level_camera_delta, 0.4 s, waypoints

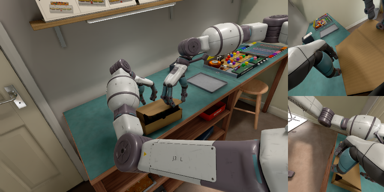R 108 459 609, 10 97 -20, -89 0 -45, 42, tips 22 27 153, 30 89 155, 6 89 154. L -37 543 756, 6 99 -13, -83 -2 -55, 41, tips 21 -27 153, 30 -89 154, 6 -89 155. Base. Camera 1431, -6 56 83, 99 11 0

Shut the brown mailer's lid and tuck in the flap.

R510565485527500513499t500501500i500501500 L500508499500500500503t499501500i501500501m500500500 B500500500
